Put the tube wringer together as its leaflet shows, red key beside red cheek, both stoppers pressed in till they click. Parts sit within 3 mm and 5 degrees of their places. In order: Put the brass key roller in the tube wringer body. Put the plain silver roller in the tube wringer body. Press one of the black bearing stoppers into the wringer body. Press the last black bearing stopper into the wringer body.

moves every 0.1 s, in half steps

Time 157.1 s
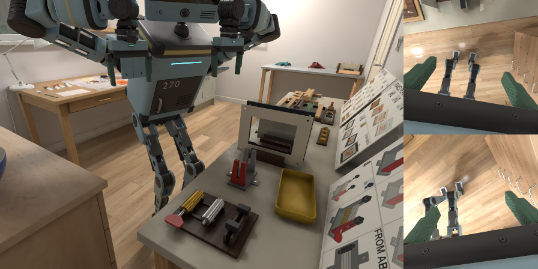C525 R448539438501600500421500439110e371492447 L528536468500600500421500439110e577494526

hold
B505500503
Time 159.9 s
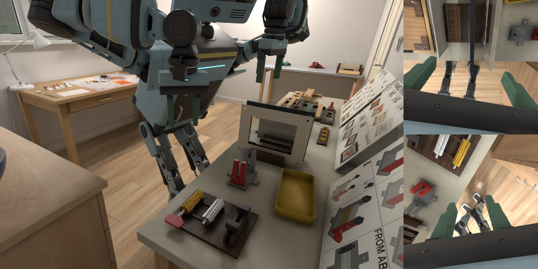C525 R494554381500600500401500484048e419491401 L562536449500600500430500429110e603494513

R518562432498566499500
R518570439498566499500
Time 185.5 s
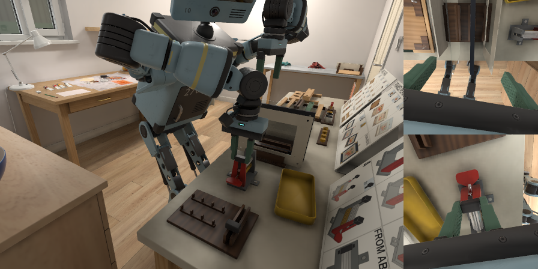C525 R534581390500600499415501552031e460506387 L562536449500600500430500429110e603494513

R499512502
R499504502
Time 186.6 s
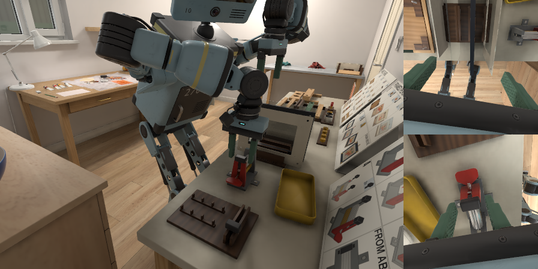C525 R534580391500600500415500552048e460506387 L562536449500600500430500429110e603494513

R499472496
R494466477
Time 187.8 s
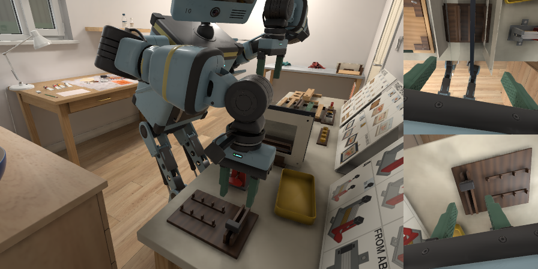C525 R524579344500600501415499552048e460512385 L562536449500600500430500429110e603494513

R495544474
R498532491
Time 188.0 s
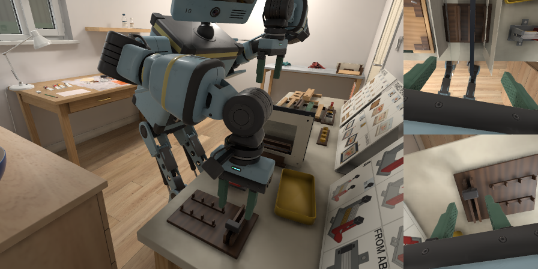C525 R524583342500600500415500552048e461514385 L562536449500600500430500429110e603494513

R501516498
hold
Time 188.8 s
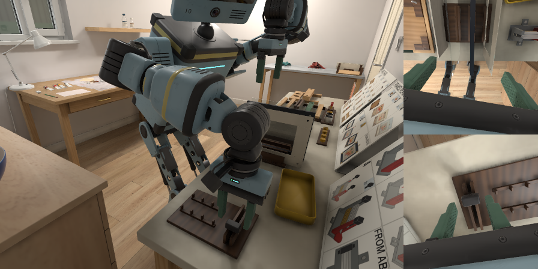C525 R524589342500600500415500552048e462518384 L562536449500600500430500429110e603494513

R499532502
R500524500
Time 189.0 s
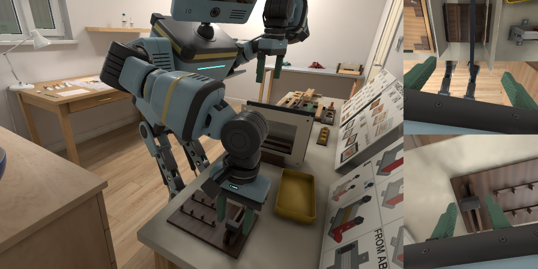C525 R524593342500600500415500552048e462519384 L562536449500600500430500429110e603494513

hold
R500504500
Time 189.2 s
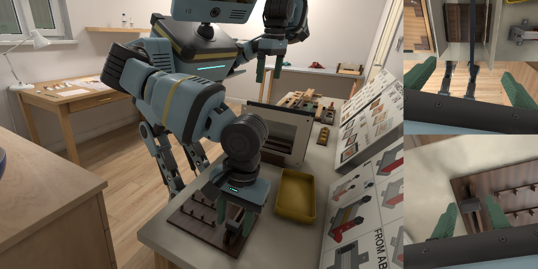C525 R524594342500600500415500552048e462520384 L562536449500600500430500429110e603494513

hold
hold
R500500500500500500460
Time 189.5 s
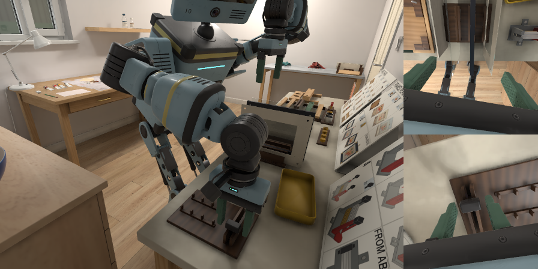C525 R524594342500600500415500552048e462520384 L562536449500600500430500429110e603494513

R500500500500500500460
R500500500500500500460
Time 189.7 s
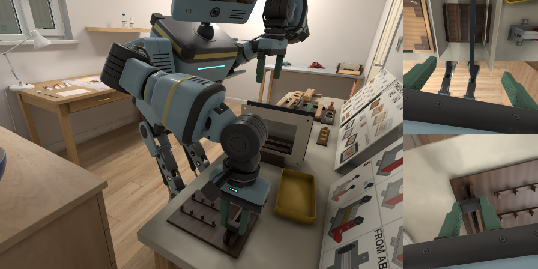C525 R524594342500600500415500552031e462520384 L562536449500600500430500429110e603494513

R500500500500500500468
hold
hold
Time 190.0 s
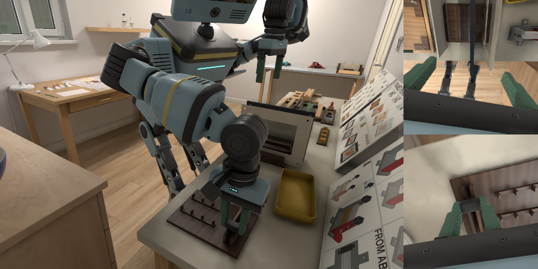C525 R524594342500600500415500552031e462520384 L562536449500600500430500429110e603494513

R500488500
R500466500
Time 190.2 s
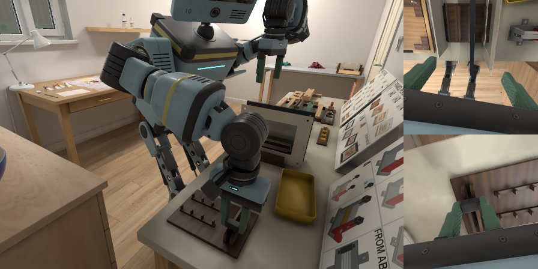C525 R524593342500600500415500552031e462520384 L562536449500600500430500429110e603494513

R501440502
R504416507
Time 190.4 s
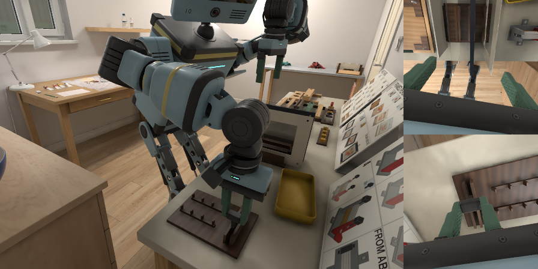C525 R524585343500600500415500552031e461517384 L562536449500600500430500429110e603494513

R509408526e486462506
R518414553
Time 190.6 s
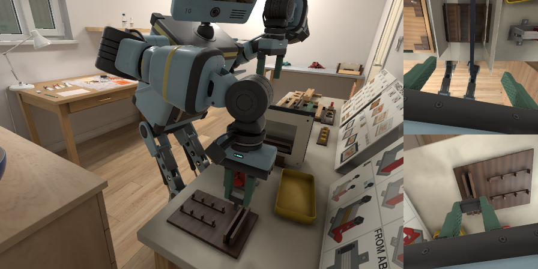C525 R525575346500600500415500552031e460512385 L562536449500600500430500429110e603494513

R525436576
R532464595
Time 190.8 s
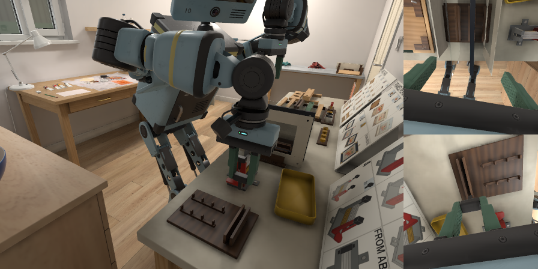C525 R528569355500600499415500552031e458508386 L562536449500600500430500429110e603494513

R535486606
R535496608e503486505
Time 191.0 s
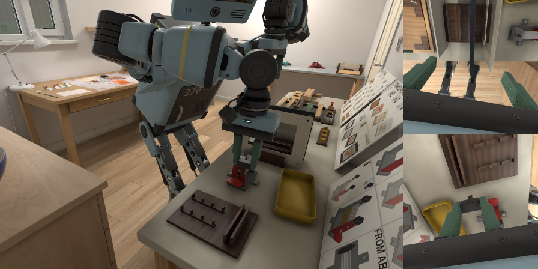C525 R532568367500600499415500552031e458505387 L562536449500600500430500429110e603494513

R535500608
R535502606
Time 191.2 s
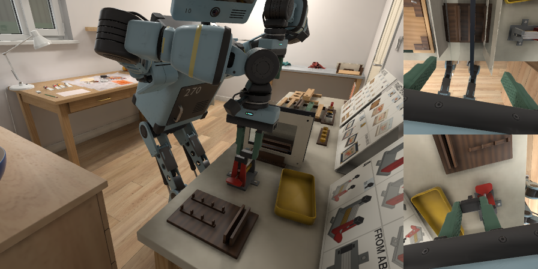C525 R535568378499600499415500552031e459504387 L562536449500600500430500429110e603494513

R536500609
R536498609502500499500
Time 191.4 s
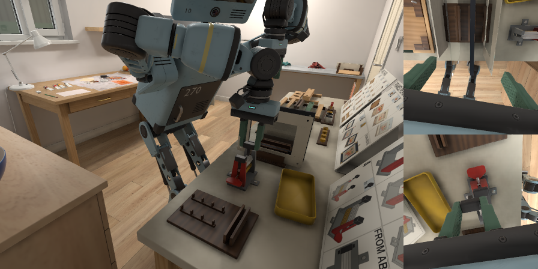C525 R539568390499600499415500552031e463501389 L562536449500600500430500429110e603494513

R534502604e539490509
R531506593e539498508
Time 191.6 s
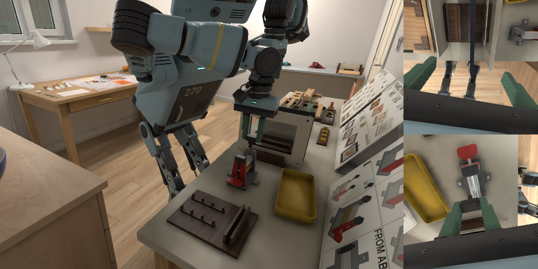C525 R542568399500600500415500552031e467499390 L562536449500600500430500429110e603494513

R523516569e535512502
R513526539e522524496
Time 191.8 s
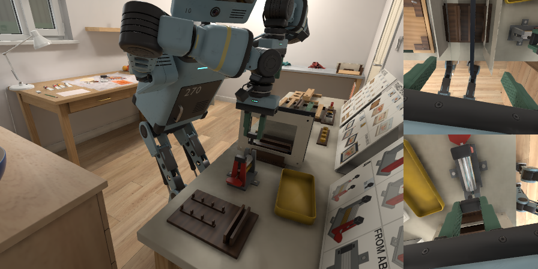C525 R545571408500600500415500552031e471500390 L562536449500600500430500429110e603494513

R506526516e510522495
R501514504
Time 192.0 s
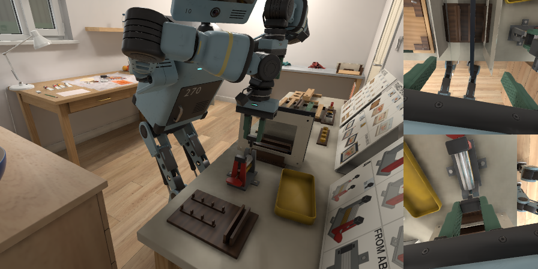C525 R546573409500600500415500552031e473503390 L562536449500600500430500429110e603494513

hold
R500500500
hold
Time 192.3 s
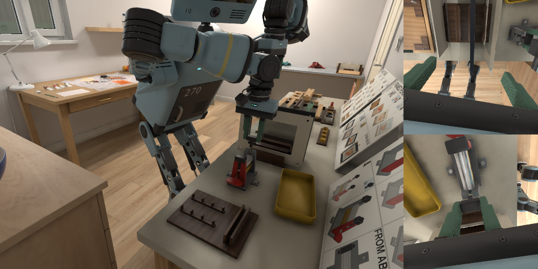C525 R545573409500600500415500552031e473503390 L562536449500600500430500429110e603494513

R500504500
R500512500
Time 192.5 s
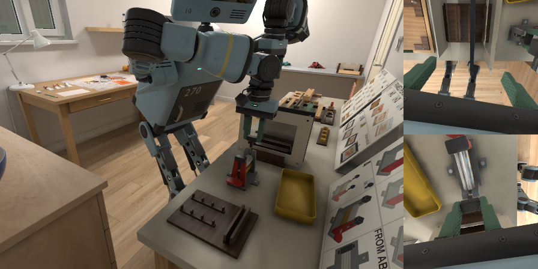C525 R546574409500600500415500552031e473503390 L562536449500600500430500429110e603494513

R500518500
R500518500
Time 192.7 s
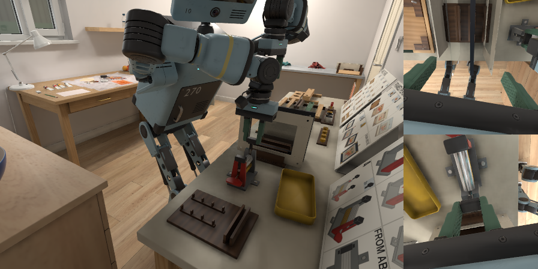C525 R546576409500600500415500552031e473504389 L562536449500600500430500429110e603494513

R500520500
R500522500
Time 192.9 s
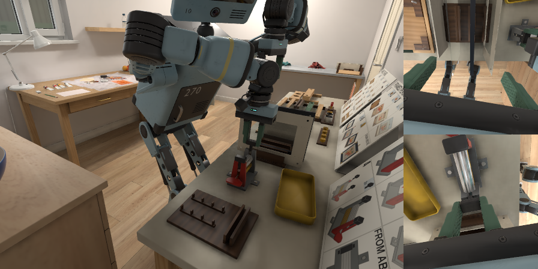C525 R546578409500600500415500552031e473505389 L562536449500600500430500429110e603494513

R500522500
R500520500
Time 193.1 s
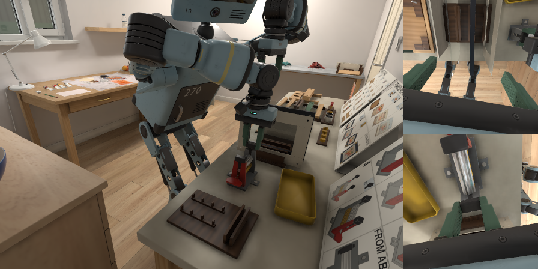C525 R546580409500600500415500552031e474506389 L562536449500600500430500429110e603494513

R500514500
hold
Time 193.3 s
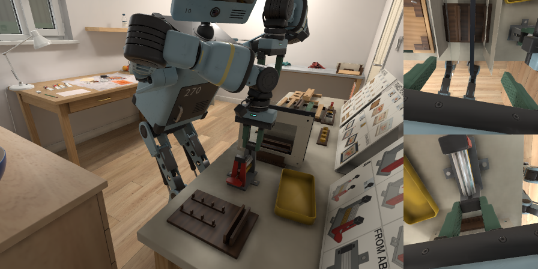C525 R546581409500600500415500552031e474506389 L562536449500600500430500429110e603494513

hold
hold
R500516500
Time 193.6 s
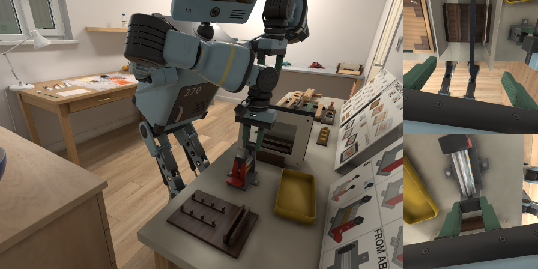C525 R546581409500600500415500552031e474506389 L562536449500600500430500429110e603494513

R500522500
R500526500
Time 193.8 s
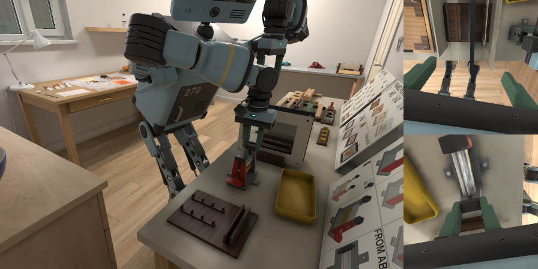C525 R546581409500600500415500552031e474506389 L562536449500600500430500429110e603494513

R500530500
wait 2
R500520500
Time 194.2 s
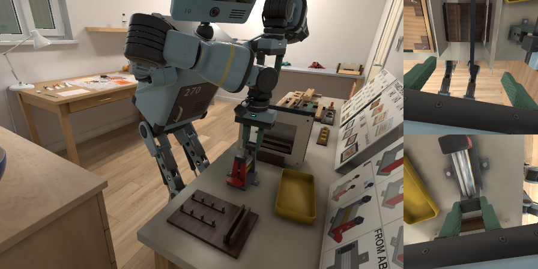C525 R546581409500600499415500552031e475506389 L562536449500600500430500429110e603494513

R500512500
R500504500
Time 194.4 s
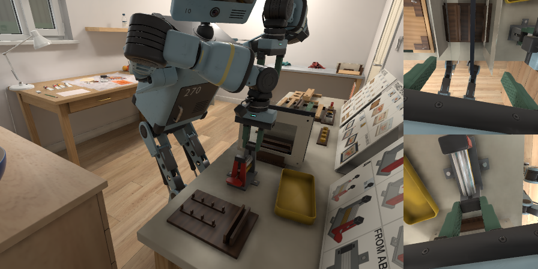C525 R546581409500600500415500552031e474506389 L562536449500600500430500429110e603494513

R500498500
R500496500
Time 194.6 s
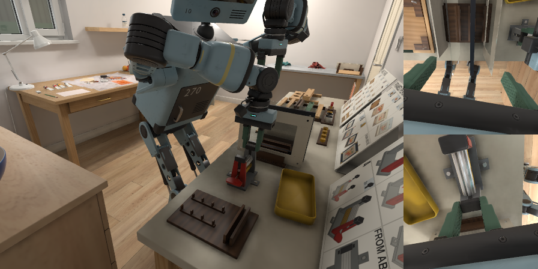C525 R546581409500600500415500552031e474505389 L562536449500600500430500429110e603494513

hold
hold
R500496500500500500517
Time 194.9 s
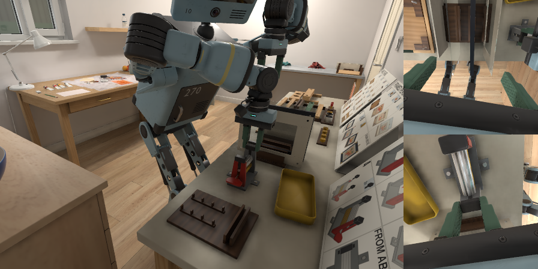C525 R546581409500600500415500552031e474505389 L562536449500600500430500429110e603494513

hold
hold
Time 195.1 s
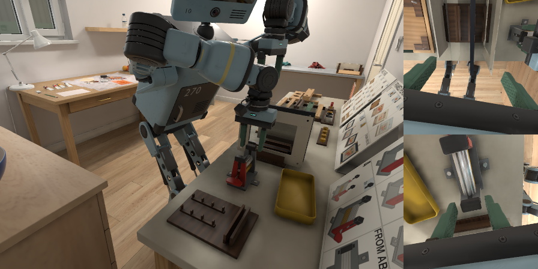C525 R546581409500600499415500552047e474505389 L562536449500600500430500429110e603494513

hold
R500492500e497506497
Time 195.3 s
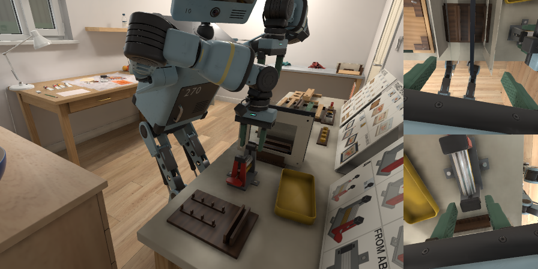C525 R546580409500600500415500552048e474505389 L562536449500600500430500429110e603494513

R500476500
R499454502
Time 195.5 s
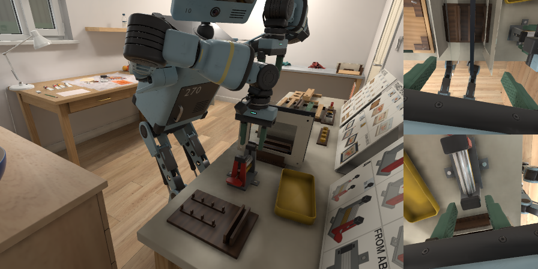C525 R546579409500600500415500552048e474505389 L562536449500600500430500429110e603494513

R498436506
R494428513
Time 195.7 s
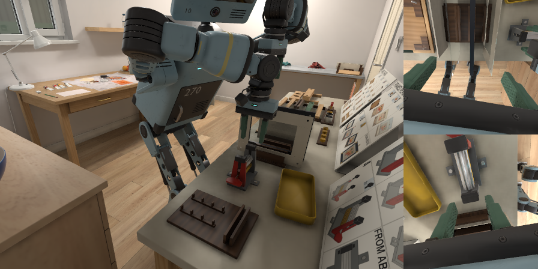C525 R545571409500600500415500552048e472502390 L562536449500600500430500429110e603494513

R490428518
R487438521e488478507
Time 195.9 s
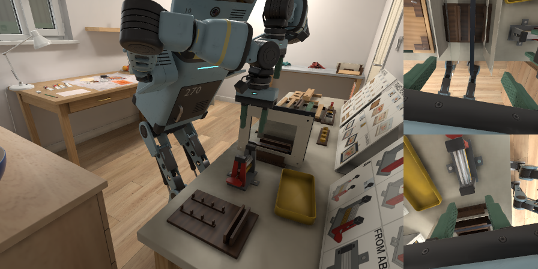C525 R545566411500600500415500552048e471498391 L562536449500600500430500429110e603494513

R490454520e490484505
R494474513
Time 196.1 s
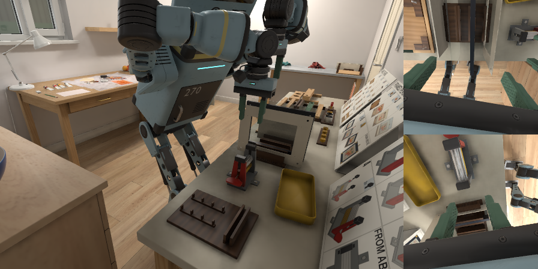C525 R543558414500600500415500552048e470496392 L562536449500600500430500429110e603494513

R498488506
hold
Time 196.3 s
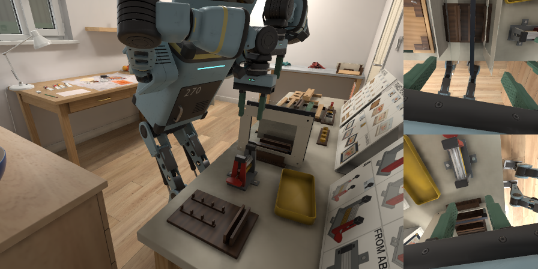C525 R543557414500600500415500552048e469495392 L562536449500600500430500429110e603494513

hold
hold
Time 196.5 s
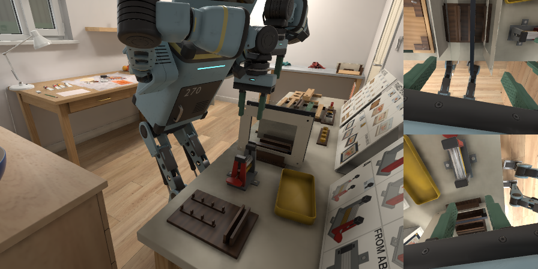C525 R543557414500600500415500552048e470495392 L562536449500600500430500429110e603494513

hold
hold
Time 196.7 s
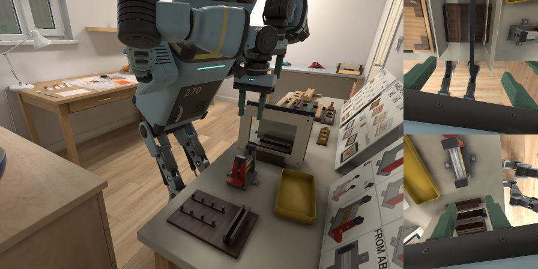C525 R543557414500600500415500552048e470495392 L562536449500600500430500429110e603494513

hold
hold
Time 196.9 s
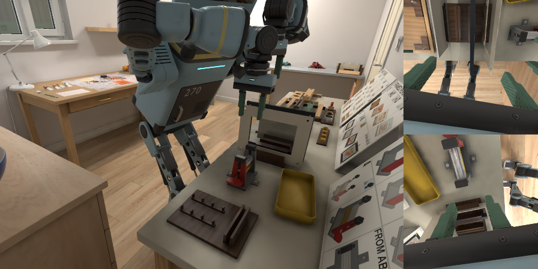C525 R543557414500600500415500552048e470495392 L562536449500600500430500429110e603494513

hold
hold
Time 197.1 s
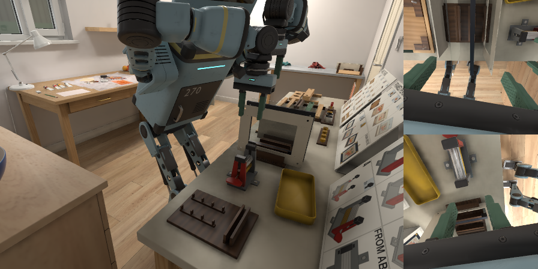C525 R543557414500600500415500552048e470495392 L562536449500600500430500429110e603494513

done
